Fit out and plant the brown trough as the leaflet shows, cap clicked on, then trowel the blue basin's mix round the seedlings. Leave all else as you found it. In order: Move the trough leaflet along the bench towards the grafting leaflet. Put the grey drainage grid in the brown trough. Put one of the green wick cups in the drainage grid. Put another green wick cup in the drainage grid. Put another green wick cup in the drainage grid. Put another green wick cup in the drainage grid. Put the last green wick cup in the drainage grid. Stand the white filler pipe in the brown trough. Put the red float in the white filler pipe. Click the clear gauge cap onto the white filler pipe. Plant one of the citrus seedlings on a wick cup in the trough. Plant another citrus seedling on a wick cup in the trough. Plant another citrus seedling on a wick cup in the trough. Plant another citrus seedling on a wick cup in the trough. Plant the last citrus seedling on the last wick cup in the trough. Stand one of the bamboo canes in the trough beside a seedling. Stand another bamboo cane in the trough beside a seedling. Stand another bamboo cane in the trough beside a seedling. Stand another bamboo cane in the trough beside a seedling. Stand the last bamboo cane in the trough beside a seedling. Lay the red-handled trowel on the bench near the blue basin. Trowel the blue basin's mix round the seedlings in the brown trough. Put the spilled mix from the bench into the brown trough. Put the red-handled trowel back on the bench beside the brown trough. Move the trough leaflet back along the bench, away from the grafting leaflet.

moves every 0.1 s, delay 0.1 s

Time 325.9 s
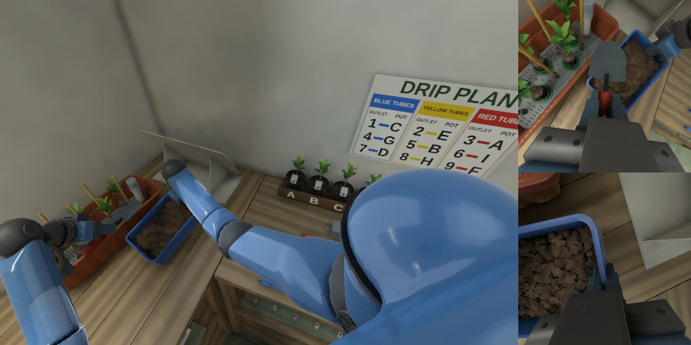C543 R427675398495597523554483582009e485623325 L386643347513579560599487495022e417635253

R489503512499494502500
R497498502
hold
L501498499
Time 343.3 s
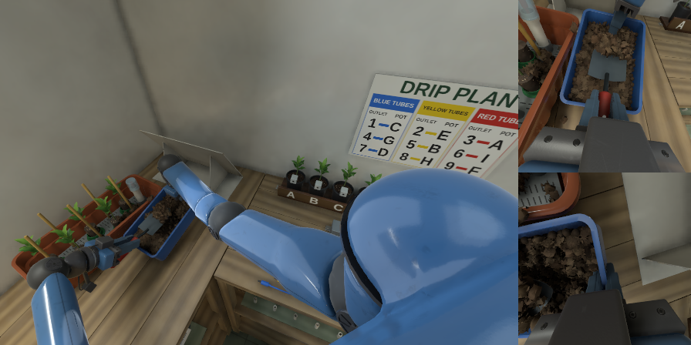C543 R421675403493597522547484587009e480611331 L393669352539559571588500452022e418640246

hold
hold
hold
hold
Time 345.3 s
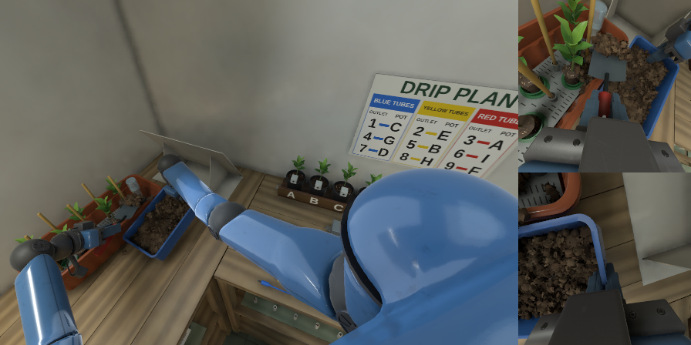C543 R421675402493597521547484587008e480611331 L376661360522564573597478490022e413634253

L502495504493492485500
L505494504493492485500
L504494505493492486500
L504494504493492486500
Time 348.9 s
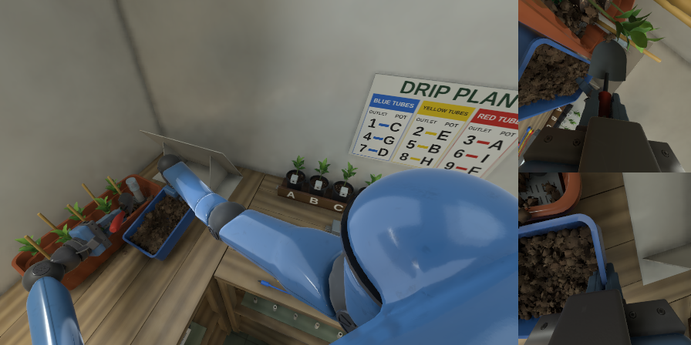C543 R421675402493597521547485587008e480611331 L384649364530520593468410530022e416639247

hold
hold
hold
L502493492501505506500
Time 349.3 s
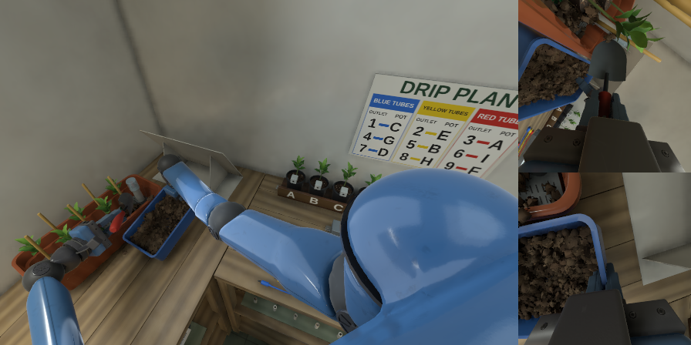C543 R421675402493597521547484587008e480611331 L384649364530520593468410530022e416639247

L504488485501509513500
L503490486501511515500
L502494490501512515500
L500496492502511514500
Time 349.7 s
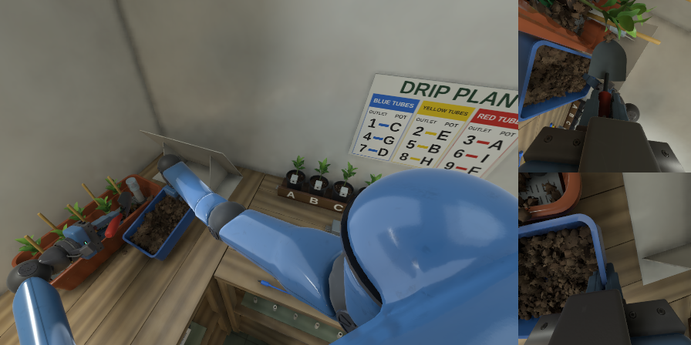C543 R421675403493597521547485587008e480611331 L385645359538525589489406532022e415639246

L500497493502511514500
L501499493501511515500
L500499492501511515500
L500500491502511515500
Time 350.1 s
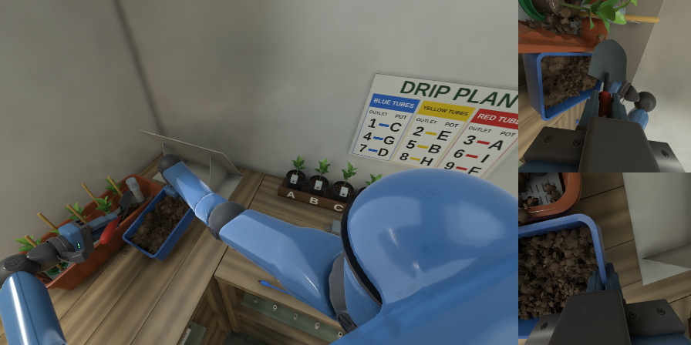C543 R421675402493597521547485587008e480611331 L385645356547533582516406529022e411636248

L501500492502511515500
L501502492501512514500
L500503492501512514500
L500503492501511515500
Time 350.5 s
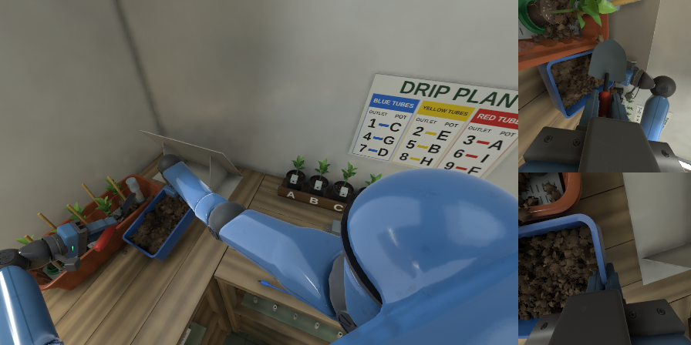C543 R421675402493597521547485587008e480611331 L385646353552542574541411521022e408633250

L500504491501510515500
L501503491501511515500
L500504491501511515500
L500506492502511514500
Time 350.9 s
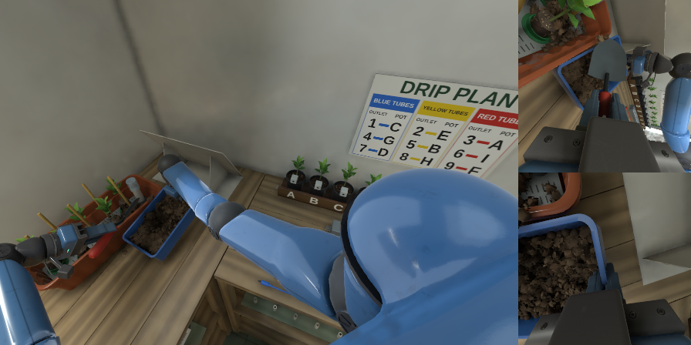C543 R421675402493597521547485587008e480611331 L384648349553553566563424511022e407631252

L500507492502511514500
L499508491501511515500
L499508490501511515500
L499509490501511515500
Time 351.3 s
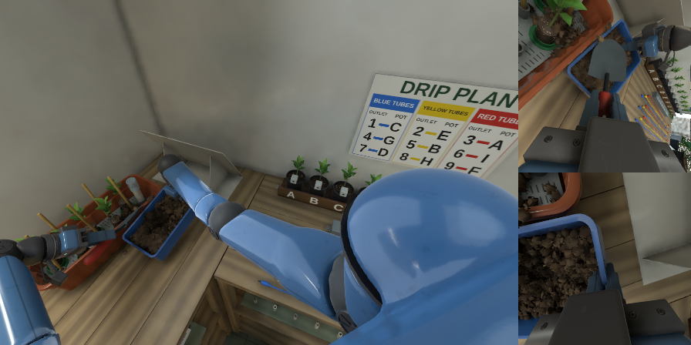C543 R421675402493597521547485587008e480611331 L384652346550564559580440497022e407631253

L499510490501511515500
L498512490501511514500
L498513489501511514500
L497514490502511515500
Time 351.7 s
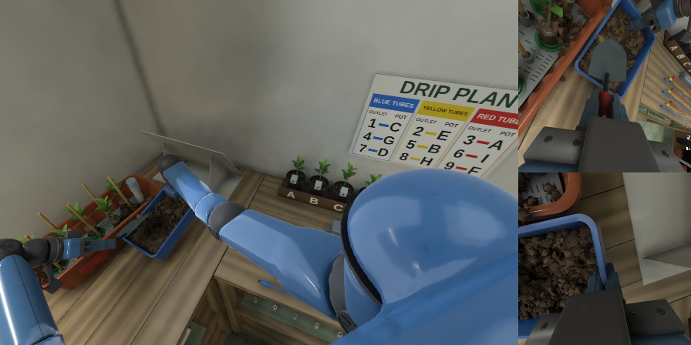C543 R421675402493597521547485587008e480611331 L383658341545573551589459481022e408632252

L498515491502511515500
L501516495502511515500
L503516503502510514500
L507514516503509513500
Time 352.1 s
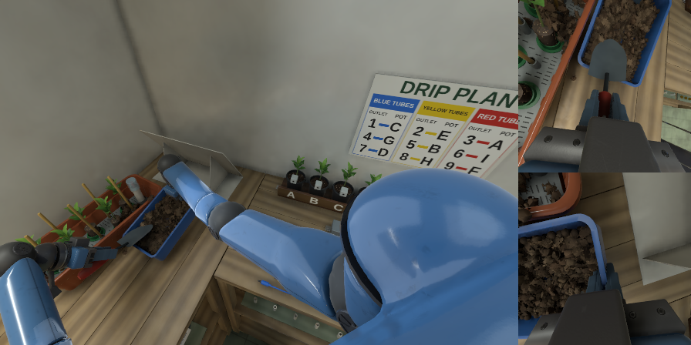C543 R421675403493597521547485587008e480611331 L382665339535581547591481464022e411635251

L511511526505508511500
L514508531506507508500
L516506532508505504500
L517505531509502500500
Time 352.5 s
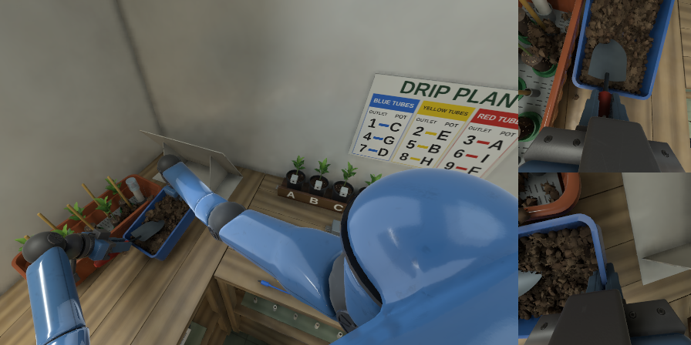C543 R421675402493597522548484586008e480611331 L387670351530582550588497452022e414633255

L517504530510500497500
L518502531509499496500
L517500528507499496500
L512495512506500497500
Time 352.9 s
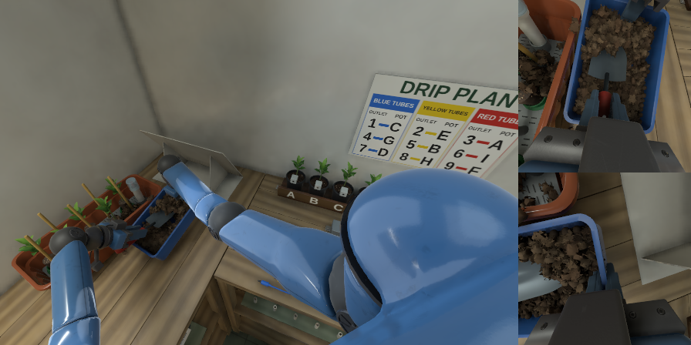C543 R422675403494597522548483586009e480612331 L395672365534572560587500451022e416631260

L505490493506500497500
L500488479508499496500
L497490471508500496500
L493495469506501496500
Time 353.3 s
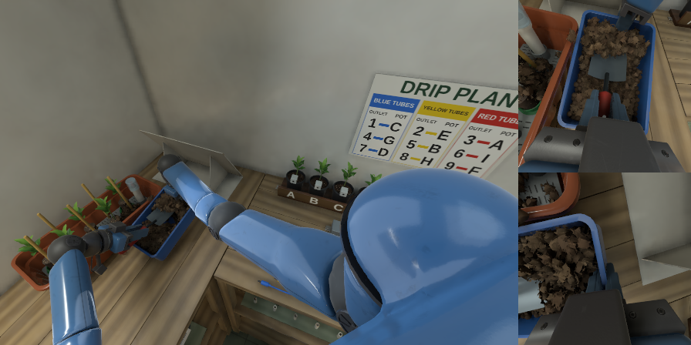C543 R421675402493597521547484587009e480611331 L396669360537564567588500452022e417635255

L490498472504500497500
L494499483
hold
hold
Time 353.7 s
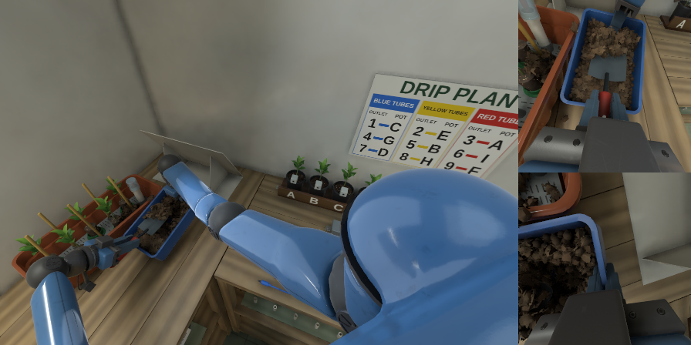C543 R421675403493597522547484587009e480612331 L393668351539560570588500452022e418640246

hold
hold
hold
L500499499
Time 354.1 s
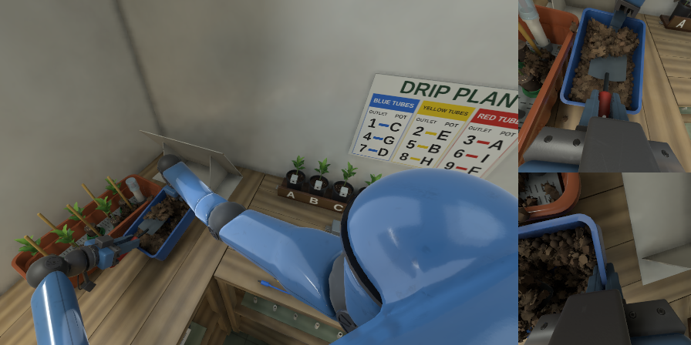C543 R421675403493597522547484587009e480612331 L393668352539560570588499452022e418640246

hold
hold
hold
hold
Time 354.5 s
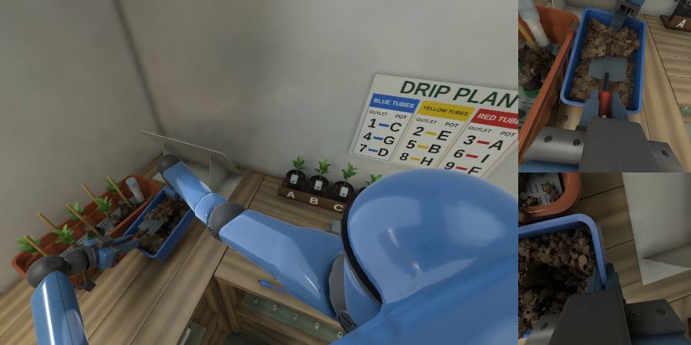C543 R421675402493597522547484587009e480612331 L393669352539560570588499452022e418640246

hold
hold
hold
hold
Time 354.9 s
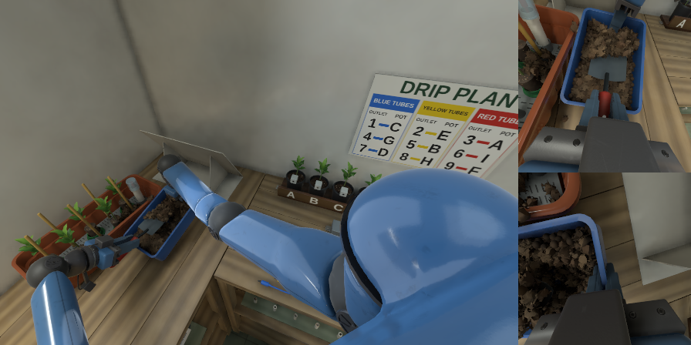C543 R421675403493597522547484587008e480612331 L393668352539560570588499452022e418640247

L496486496501498501500
L491475495501494502500
L488477500501489503500
L487485506500485503500
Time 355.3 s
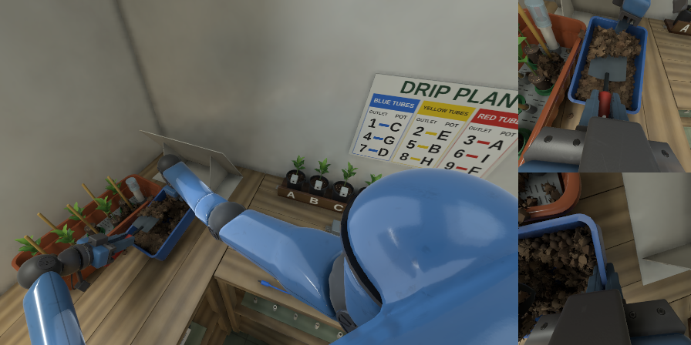C543 R421675402493597522547484587009e480611331 L390662351533560573591502458022e419641245

L484491510499483499500
L480495512498484495500
L477500513496488490500
L477503513494492486500
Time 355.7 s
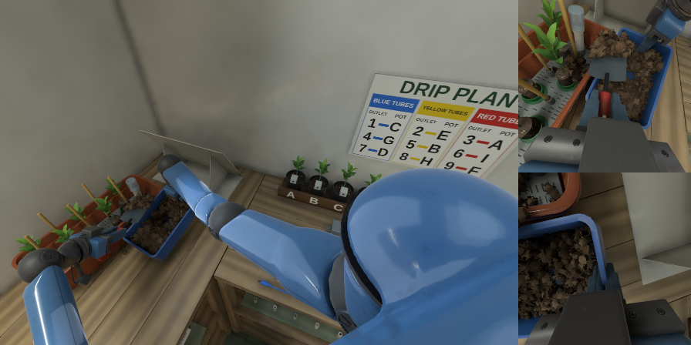C543 R421675403493597522547484587009e479612331 L382659356517562577598497481022e419640247

L483502510493493485500
L490499508493493485500
L497496506494492485500
L502494504493492485500
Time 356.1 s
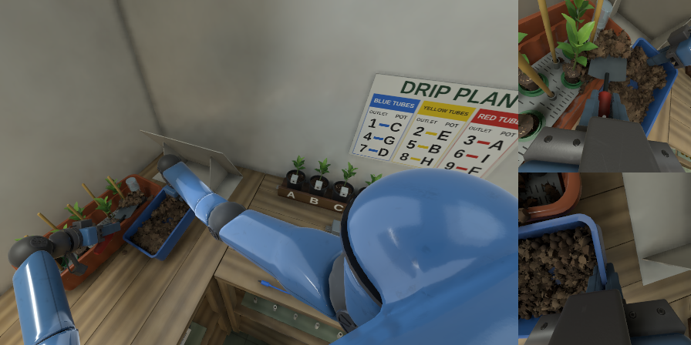C543 R421675402493597522547484587009e480612331 L375661361524565572596472493022e411632255

L505494504493492485500
L504494504493492486500
L504495504493492486500
L505493504493492485500
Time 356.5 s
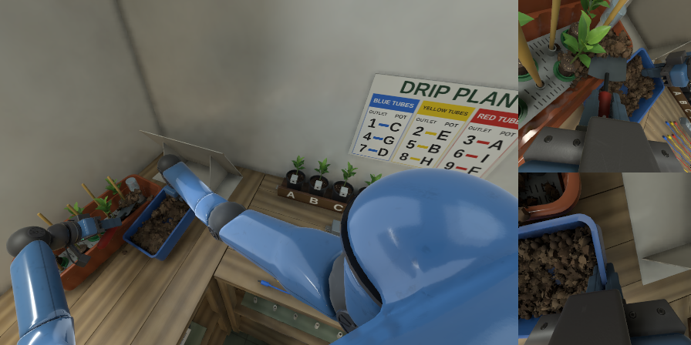C543 R421675403493597522547484587008e480612331 L377659363530567568587451510022e408627259

L505492503494491485500
L505493502496491485500
L505492501498490485500
L505491500499489486500
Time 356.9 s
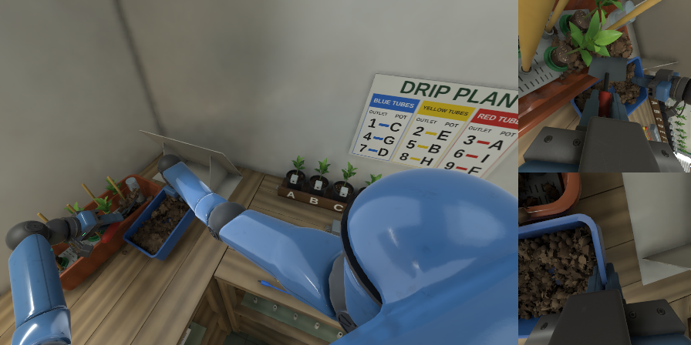C543 R421675402493597522547484587008e480612331 L379656365536565567570434526022e406623262

L505491500500489486500
L504491499501489485500
L504491498502489485500
L504491499502489486500
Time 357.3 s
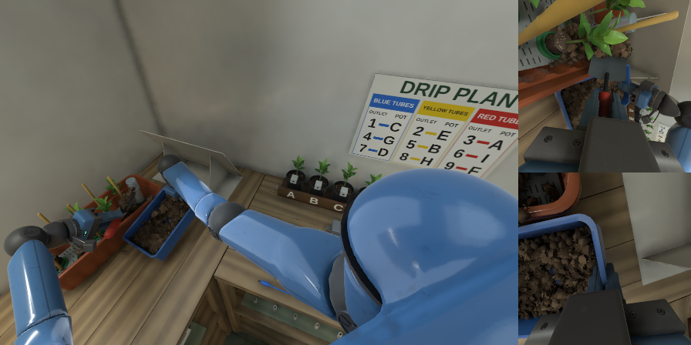C543 R421675402493597522547484587008e480612331 L380653365538557573548420537022e407626259

L504492499502489486500
L504492499502489485500
L504494498502490485500
L504494498503491485500
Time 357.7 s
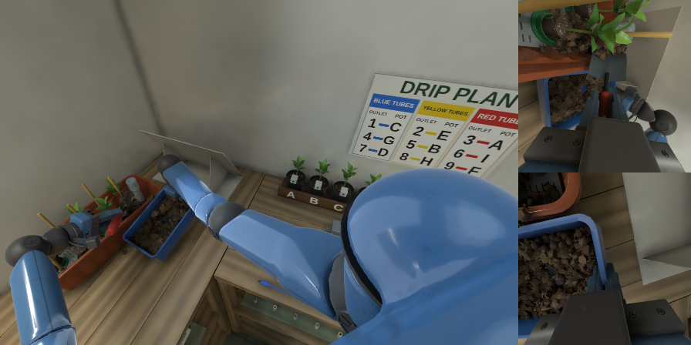C543 R421675403493597522547484587008e480611331 L382650365537546581522411541022e410631255

L504496498504491484500
L503497498504491484500
L503497498504492484500
L503498498504492484500
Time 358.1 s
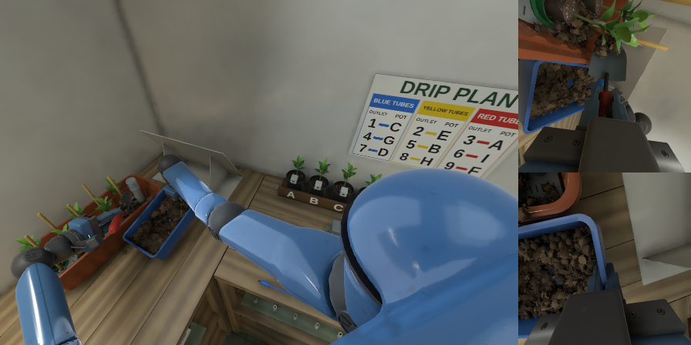C543 R421675403493597522547484587008e480612331 L383649364535533588494408538022e413635251

L503498499504492484500
L503498498504493485500
L501498498503495491500
hold
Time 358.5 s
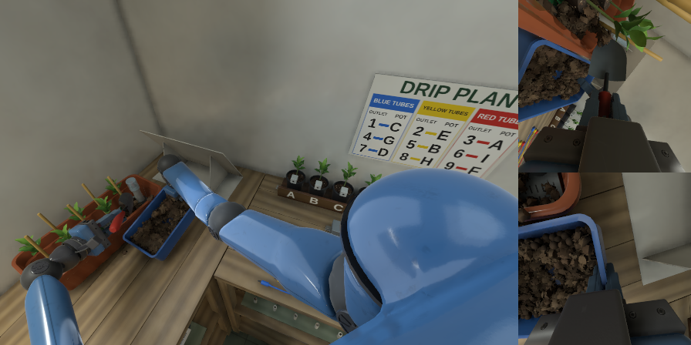C543 R421675403493597522547484587008e480612331 L384649364531521593469410531022e416639247

hold
hold
hold
hold
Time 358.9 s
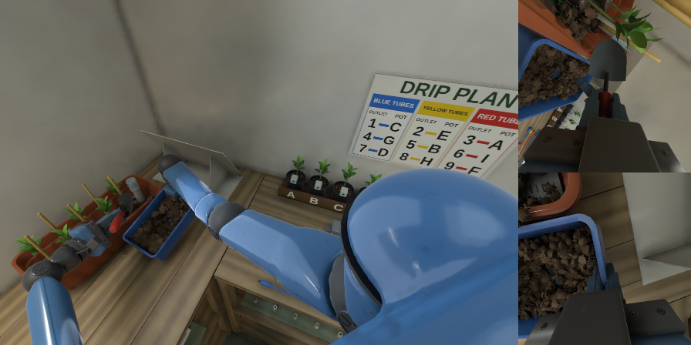C543 R421675402493597521547484587008e480611331 L384649364530520593468410530022e416639247

hold
hold
hold
hold
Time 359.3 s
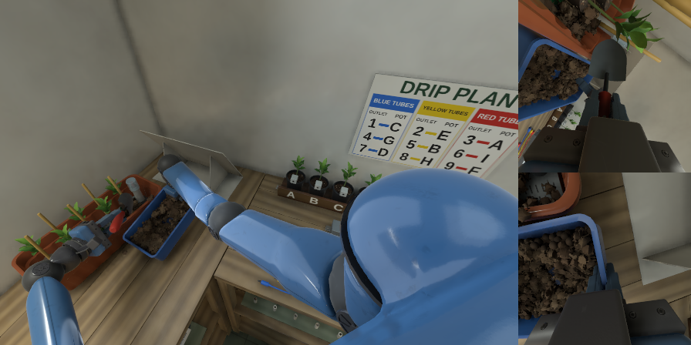C543 R421675403493597522547484587008e480611331 L384649364530520593468410530022e416639247

hold
hold
hold
hold
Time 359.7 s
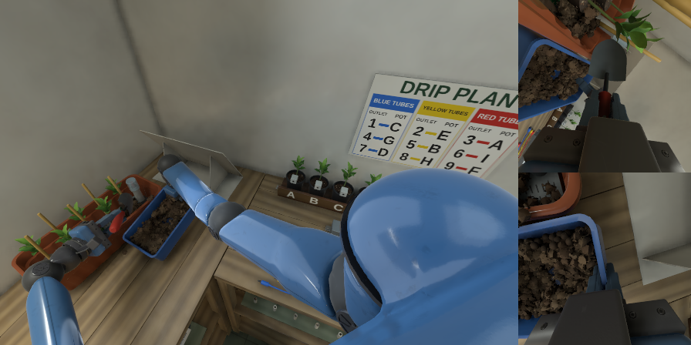C543 R421675402493597521547484587008e480611331 L384649364530520593468410530022e416639247

hold
hold
hold
hold
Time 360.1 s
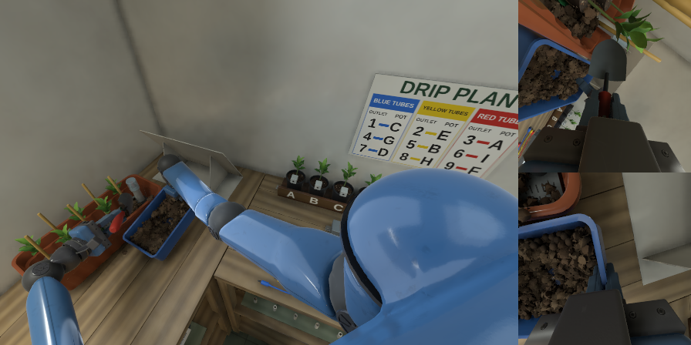C543 R421675402493597521547484587008e480611331 L384649364530520593468410530022e416639247

hold
hold
hold
R495497489 L502495487501505506500
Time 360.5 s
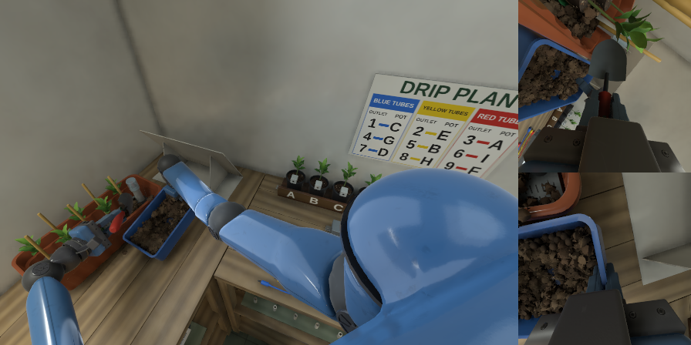C543 R421675402493597521547484587008e480611331 L384649364530520593468410530022e416639247

R490497479 L502491476501509512500
R487497474 L500493474502511514500
R487497475499500501500 L498496477502511515500
R487497476 L497499480502511515500
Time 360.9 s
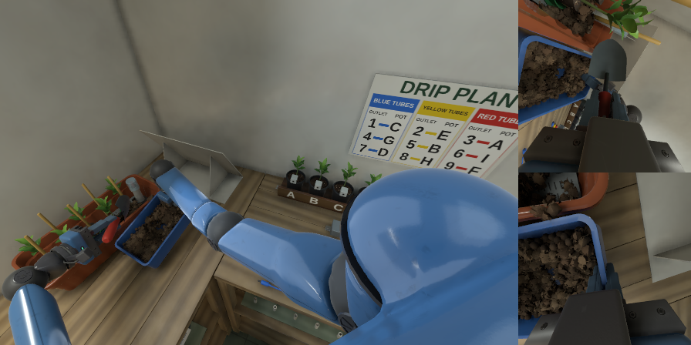C543 R417675394493597522548484587008e479616327 L384647355538524589488406531022e415640244

R489498477 L497500482501511515500
R488498477 L497501482501511514500
R488498476499500501500 L497502481502511514500
R487497475 L496503481502511515500
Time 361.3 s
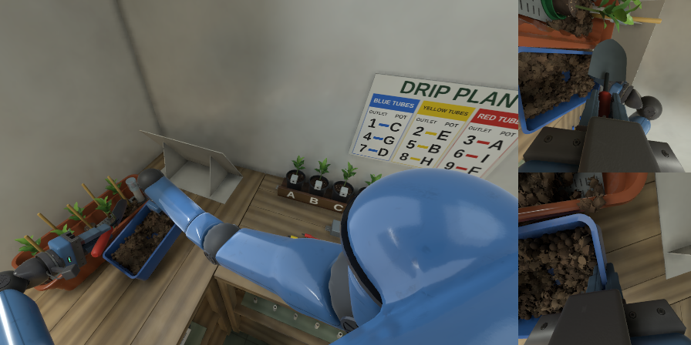C543 R411675384493597522548484586008e477619320 L382647347546532583515405528022e412639243

R487496476 L496502481501511515500
R488497476 L497503481501511514500
R489498478 L497504482502511514500
R494498486 L497504482502511514500
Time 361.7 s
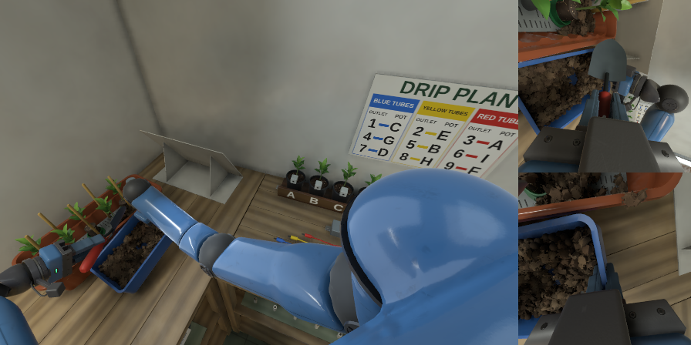C543 R406675374493597523548483586008e475622315 L380649339551541575540411521022e409638242

L496505482501511515500
R500497499 L496506482501511515500
L496506482501511514500
L496507482502511514500
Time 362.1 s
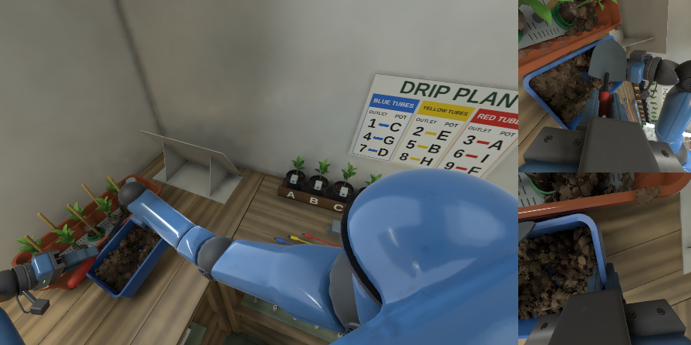C543 R404675372493597523548483586008e475622313 L378652331553552567562422510022e407638241

L495507482502511515500
L495508481501510515500
L495508482501510514500
L495509482502511514500
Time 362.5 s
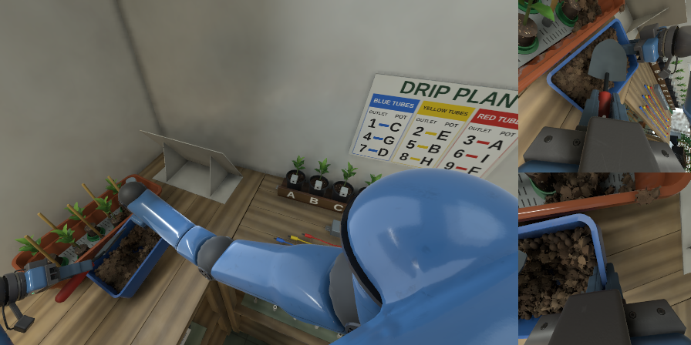C543 R404675372493597523548483586008e475622313 L376656323551562560579439497022e407638240

L495509482502511515500
L495509482501511515500
L495509482501511514500
L495511481501510514500
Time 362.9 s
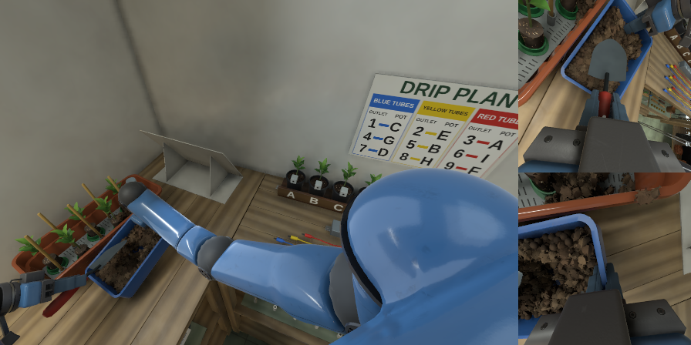C543 R404675372493597523548483586008e475622313 L373661315545571553589458481022e408640237

L495512482502510515500
L496512485502511515500
L498513490502511514500
L504511507503510513500
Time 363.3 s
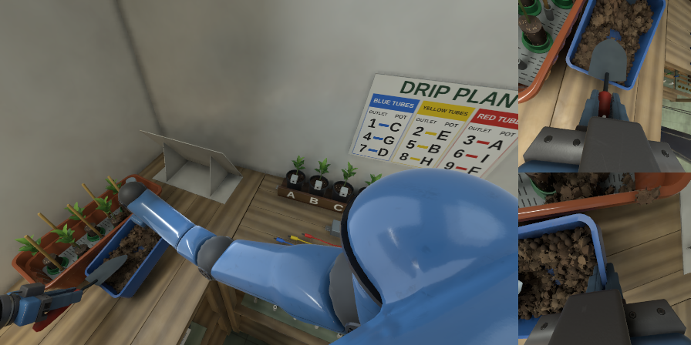C543 R404675372493597523547483586008e475622314 L371667308537579549591479465022e411642234

L510510524505508512500
L513508531506507509500
L514507531507505507500
L516506531509503502500
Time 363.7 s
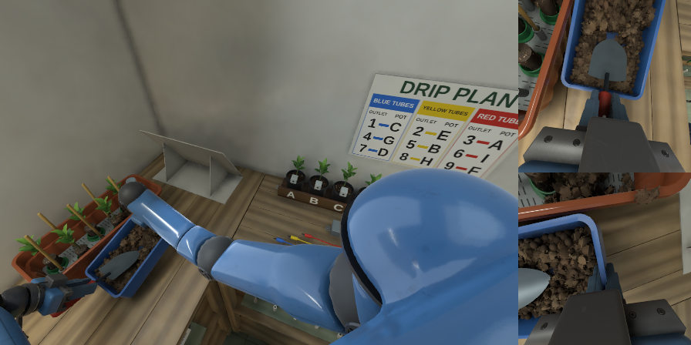C543 R404675372493597523548483586008e474622313 L375671318530581551588497453022e414643236

L518505530510501496500
R499496498498500502500 L518502530508500495500
L517499528507500497500
L509494513506500497500
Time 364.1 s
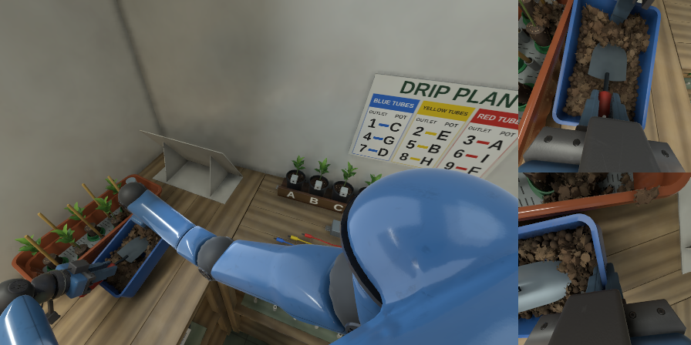C543 R405675372494597524548482586009e475622313 L382673332534572561587500451022e417643239

L499490496506500497500
L492489484507500496500
R500497497 L488490476508500495500
L485493472506500497500
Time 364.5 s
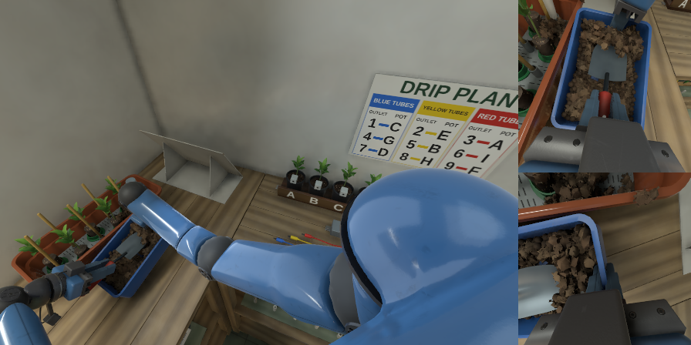C543 R404674372493597523548483586009e474622313 L381670330538564567587500451022e417644237

L486497474503500499500
L493498484
hold
hold
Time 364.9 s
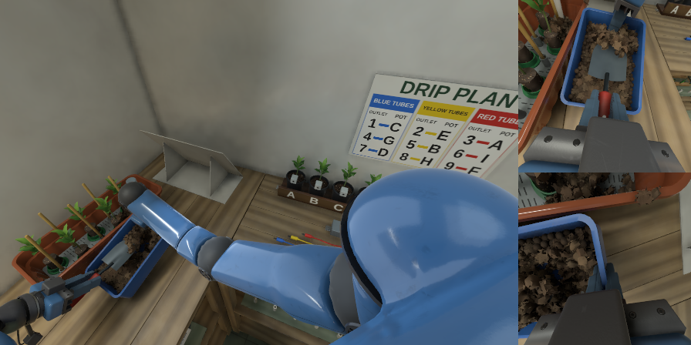C543 R404675372493597523548483586009e475622313 L376669321539560570587500451022e416645232

hold
L500499499
hold
hold
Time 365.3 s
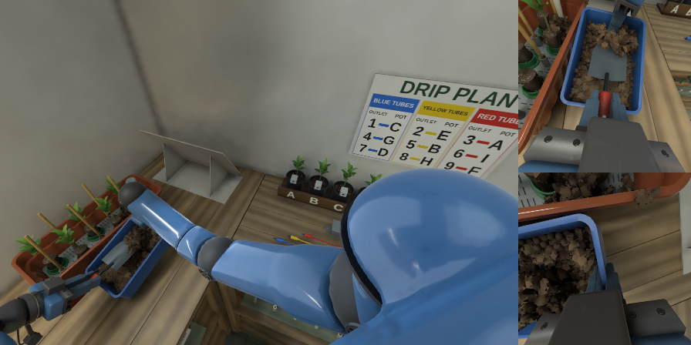C543 R404675372493597523548483586009e475622313 L376669321539560570587500451022e416645232

R500498499
Re499494500 Le501495500
Re500489500 L501500500e501489499
Re500485500 Le501486499
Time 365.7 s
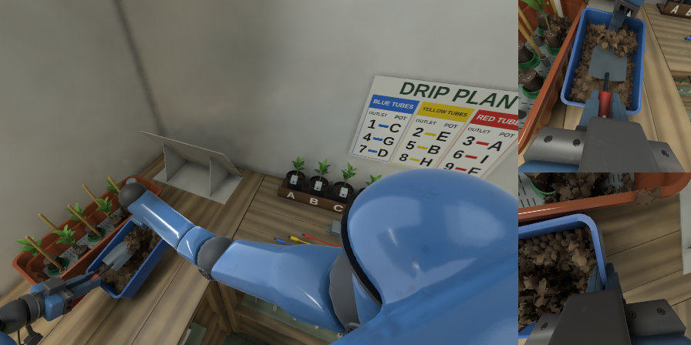C543 R404676372493597523548483586008e475623313 L376670321539560570587500451022e416646232

Re500484500 Le501485499
Re499482500 Le501483499
Re499481500 L500498499e501483499
Re499482501 Le501484499
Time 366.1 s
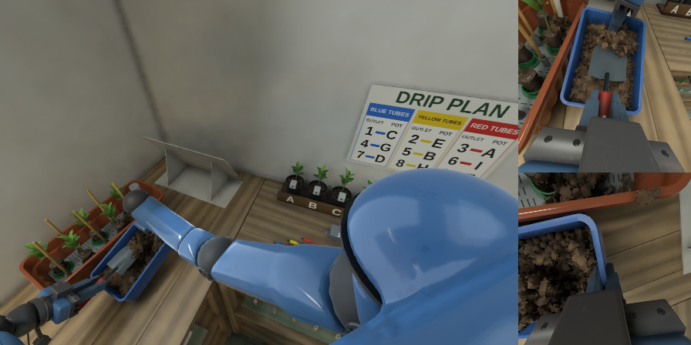C543 R404684372493597523548482586008e475623313 L376678321539560570587500451022e417647231

R501497499e499484501 Le500486500
Re499488501 Le500489500
L501498499
hold
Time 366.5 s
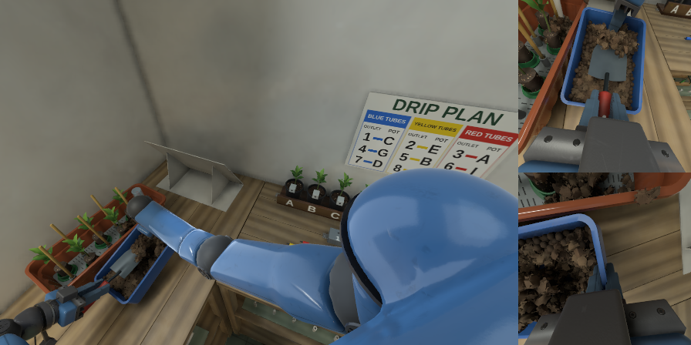C543 R404689372493597523548483586008e474622314 L376684321539560570587500451022e417646231

hold
hold
hold
hold
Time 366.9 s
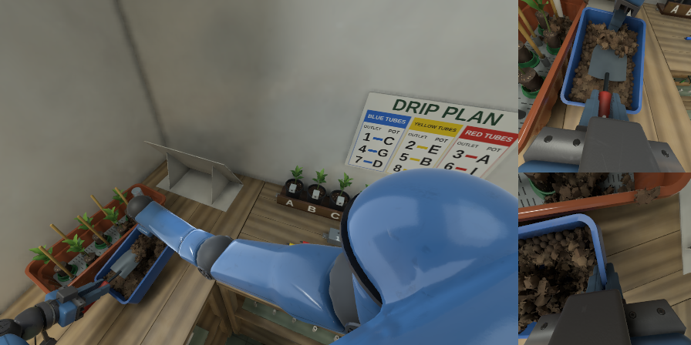C543 R404689372493597523548483586008e474622314 L376683321539560570587500451022e417646231

hold
hold
hold
hold
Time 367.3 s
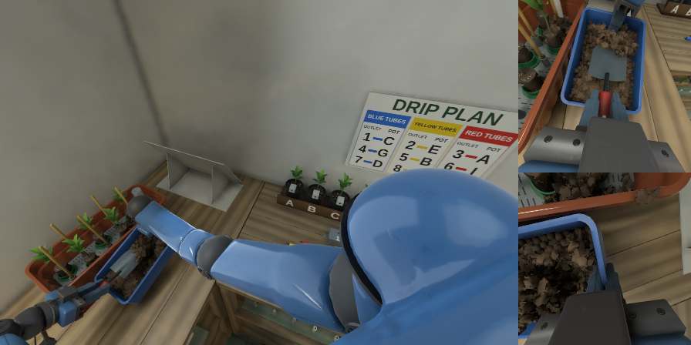C543 R404689372493597523548483586008e474622314 L376683321539560570587500451022e417646231

hold
hold
hold
hold
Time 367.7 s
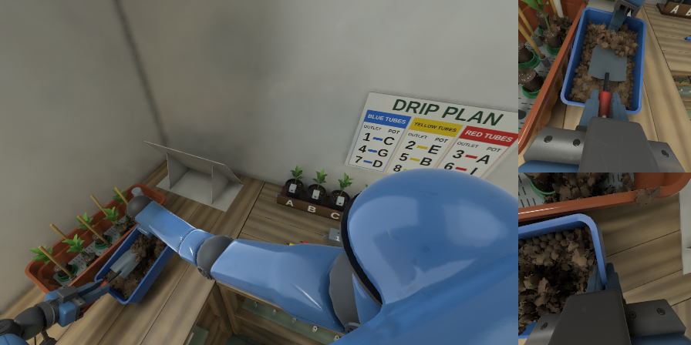C543 R404689372493597523548483586008e474622314 L376683321539560570587500451022e417646231

hold
L500497499
L496486496500497501500
L492476495500494501500
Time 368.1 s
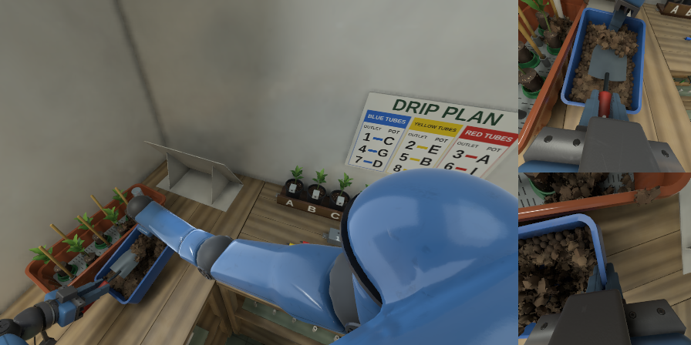C543 R404689372493597523548483586008e474622314 L376682321538560570588500452022e417646231

L490478499500489502500
L488484506500484503500
L484490511499483500500
R500497499 L480495513498485495500
